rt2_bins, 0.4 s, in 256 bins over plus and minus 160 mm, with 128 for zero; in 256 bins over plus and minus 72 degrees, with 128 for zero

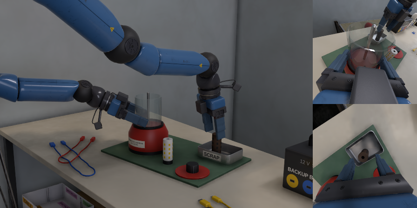R 705 -202 104, 20 0 -98, -24 -97 -5, 62. L 590 16 118, 71 -57 -41, -63 -78 0, 94. Base. Camera -302 -1194 570, 59 76 -26, 79 -61 0

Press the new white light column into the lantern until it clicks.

0 128 128 150 128 128 128 87 128 128 129 128 128 128 0 128 128 128
